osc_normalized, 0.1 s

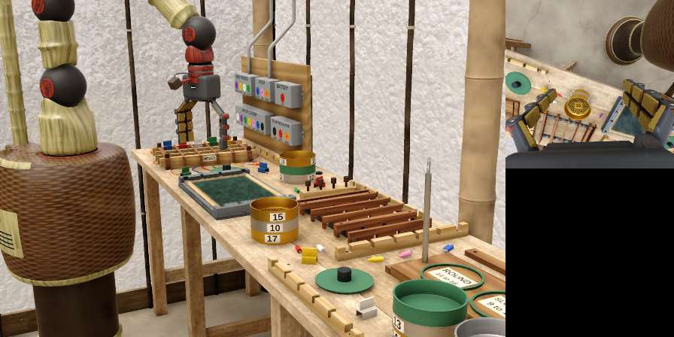R 157 -461 280, 0 0 -100, 0 100 0, 132. Base. Camera -824 -1632 605, 68 69 -25, 71 -71 -3

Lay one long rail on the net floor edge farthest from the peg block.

[-0.002, 0.001, 0.002, 0.000, 0.000, -0.001, -1.00, 0.000, 0.000, 0.000]
